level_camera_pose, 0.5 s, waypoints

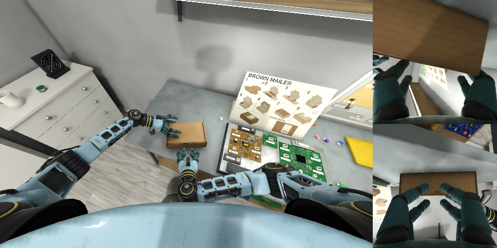R 7 599 225, 0 50 86, -100 0 0, 20, tips 19 -18 131, 19 18 131, -19 18 131, -19 -18 131. L -57 587 373, 90 44 5, -17 23 96, 96, tips 19 56 131, 19 -57 131, -19 -56 131, -19 56 131. Base. Head 0 56. Camera 667, 0 83 56, 100 0 0
R502650306500550586400500500020t500500500i500500500m500500500r500500500 L486647343590544505483523596096t500500500i500500500m500500500r500500500 B500500500 E500500

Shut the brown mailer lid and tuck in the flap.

R502650306500550587400500500020r500499500 L485648342590544506487513598094i500502500 E499500
